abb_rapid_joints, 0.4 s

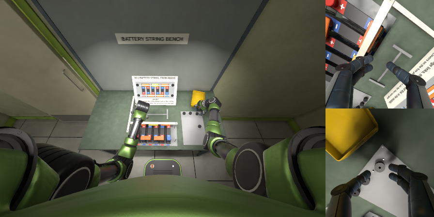R joints 20 19 61 39 -66 104, 588 -341 923, -1 0 -100, -72 -70 0, 40, tips 0 -29 145, 12 28 147, -12 28 147. L joints -15 -1 103 -24 -74 -139, 499 150 1023, -5 -2 -100, 90 43 -5, 29, tips 0 24 145, 12 -23 147, -12 -22 147. Torso joints 845. Base. Head 0 60. Camera 100 -2 1834, 50 0 -87, 0 -100 0
T_ROB_R: MoveAbsJ [20.3,18.7,61.4,39.3,-66.3,103.7], vmax, fine, tool0;
T_ROB_R: g_MoveTo 39.5;
T_ROB_R: Set_thumb [0.0,-28.8,145.1];
T_ROB_R: Set_index [11.5,27.9,146.6];
T_ROB_R: Set_middle [-11.5,27.7,146.9];
T_ROB_L: MoveAbsJ [-14.6,-0.7,103.5,-23.6,-74.1,-139.1], vmax, fine, tool0;
T_ROB_L: g_MoveTo 29.2;
T_ROB_L: Set_thumb [0.0,23.7,145.1];
T_ROB_L: Set_index [11.5,-22.7,146.8];
T_ROB_L: Set_middle [-11.5,-22.4,146.7];
Set_torso [845.2];
Set_base [0.0,0.0,0.0];
Set_head [-0.1,60.0];

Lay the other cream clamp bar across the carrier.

T_ROB_R: MoveAbsJ [20.3,18.7,61.5,39.2,-66.3,103.7], vmax, fine, tool0;
T_ROB_R: g_MoveTo 39.2;
T_ROB_R: Set_thumb [0.0,-28.6,145.1];
T_ROB_R: Set_index [11.5,28.4,146.6];
T_ROB_R: Set_middle [-11.5,27.0,146.8];
T_ROB_L: MoveAbsJ [-1.6,12.6,78.3,-37.7,-79.2,-104.8], vmax, fine, tool0;
T_ROB_L: g_MoveTo 29.5;
T_ROB_L: Set_thumb [0.0,23.8,145.1];
T_ROB_L: Set_index [11.5,-22.8,146.8];
T_ROB_L: Set_middle [-11.5,-22.9,146.6];
Set_base [0.1,0.2,0.0];
